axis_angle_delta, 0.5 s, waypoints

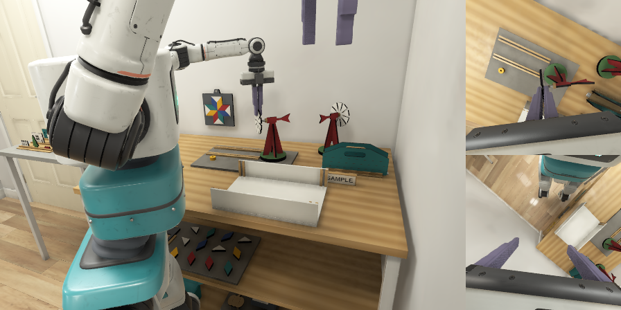R 432 -88 1301, 0 0 -100, 0 100 0, 128. L 457 528 1021, 0 0 -100, 100 -1 0, 5. Base. Camera 164 -631 1311, 14 92 -37, 98 -17 -7

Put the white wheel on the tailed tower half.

right position: 0.0 0.0 0.0
left position: 0.5 0.0 0.0; rotation: -0.29 -0.82 -0.49 0.7; gripper: 0.0
